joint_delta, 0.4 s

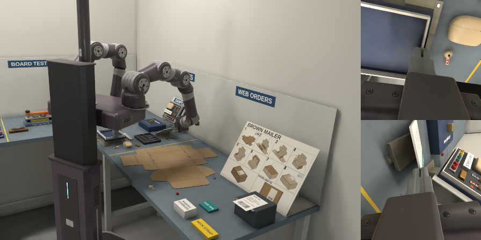R joints 13 73 25 63 -86 -56 -67, 575 -123 82, 43 74 -51, 25 44 86, 2. L joints -12 44 40 108 0 -11 -18, 307 135 54, 0 0 -100, -50 -87 0, 2. Torso joints 828. Base. Camera -1155 -1071 742, 85 45 -29, 48 -88 4

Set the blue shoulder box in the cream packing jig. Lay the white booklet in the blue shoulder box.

R500500500500500500500498 L479506524500562432462498 B500500500
